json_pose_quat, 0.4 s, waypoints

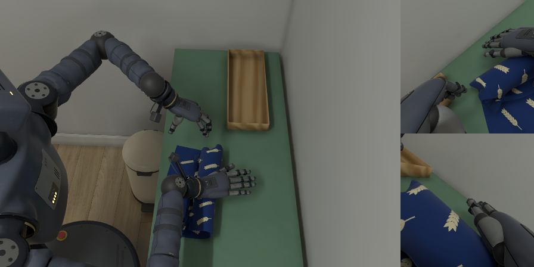R 594 70 6, 32 19 -93, 93 13 35, 28, tips 56 104 74, 27 144 97, 4 151 106, -18 145 97, -40 123 85. L 496 227 111, 0 0 -100, -99 14 0, 96, tips 15 12 123, 21 -105 125, 4 -106 125, -13 -107 122, -29 -105 102. Base. Camera 454 -542 1107, 6 61 -79, 100 -9 1
{"right": {"position": [0.594, 0.070, 0.006], "rotation": [0.063, 0.634, 0.749, 0.181], "gripper": 0.028, "thumb": [0.056, 0.104, 0.074], "index": [0.027, 0.144, 0.097], "middle": [0.004, 0.151, 0.106], "ring": [-0.018, 0.145, 0.097], "little": [-0.040, 0.123, 0.085]}, "left": {"position": [0.496, 0.227, 0.111], "rotation": [0.003, 0.656, -0.755, 0.000], "gripper": 0.096, "thumb": [0.015, 0.012, 0.123], "index": [0.021, -0.105, 0.125], "middle": [0.004, -0.106, 0.125], "ring": [-0.013, -0.107, 0.122], "little": [-0.029, -0.105, 0.102]}, "base": [0.000, 0.000, 0.000]}

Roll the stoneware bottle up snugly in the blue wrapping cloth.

{"right": {"position": [0.593, 0.070, 0.003], "thumb": [0.055, 0.103, 0.074], "index": [0.027, 0.144, 0.096], "middle": [0.004, 0.154, 0.101], "ring": [-0.018, 0.144, 0.098], "little": [-0.040, 0.122, 0.086]}, "left": {"index": [0.021, -0.106, 0.124], "little": [-0.028, -0.104, 0.103]}}
